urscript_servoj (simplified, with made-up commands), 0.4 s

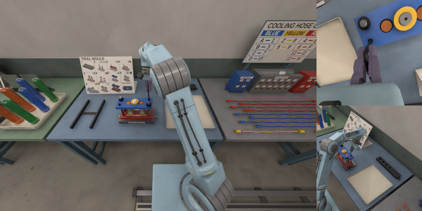R joints -38 36 -25 72 -19 124 -22, 510 245 228, -43 5 -90, 14 99 -1, 5. Torso joints 430. Base. Head 0 47. Camera 19 185 617, 68 0 -73, 0 -100 0
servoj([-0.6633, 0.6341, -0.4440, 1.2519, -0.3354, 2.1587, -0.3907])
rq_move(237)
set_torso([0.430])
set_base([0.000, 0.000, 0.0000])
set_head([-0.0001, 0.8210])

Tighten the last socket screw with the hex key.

servoj([-0.6769, 0.6213, -0.4974, 1.2934, -0.2272, 2.1052, -0.2536])
rq_move(255)
set_base([0.000, 0.000, 0.0002])
set_head([-0.0023, 0.8209])
